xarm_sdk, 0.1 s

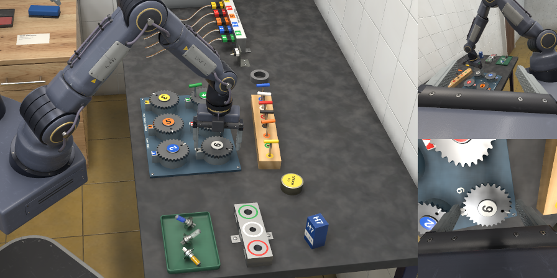R 446 -406 52, 0 0 -100, 61 -79 0, 104. L 398 77 366, -19 -98 -7, -94 20 -28, 110. Camera -715 -1305 1271, 60 48 -63, 64 -76 3
right.set_servo_cartesian([445.9, -406.1, 51.6, 179.9, 0.0, 37.7])
right.set_gripper_position(801)
left.set_servo_cartesian([398.1, 77.4, 365.7, -104.0, -73.1, -177.4])
left.set_gripper_position(850)

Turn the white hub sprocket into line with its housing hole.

right.set_servo_cartesian([446.7, -406.2, 50.9, 180.0, 0.0, 38.1])
right.set_gripper_position(600)
left.set_servo_cartesian([398.1, 77.4, 365.8, -104.0, -73.1, -177.4])
